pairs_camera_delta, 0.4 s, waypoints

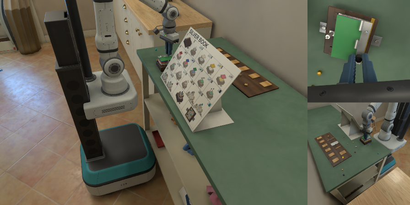R 86 -290 1245, 2 77 64, -61 -50 62, 11. Base. Camera 1506, -1 -77 -64

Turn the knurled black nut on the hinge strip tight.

position x=-1 y=-1 z=+0 rotation rx=+0.0 ry=-3.1 rz=-2.6 grip=+15
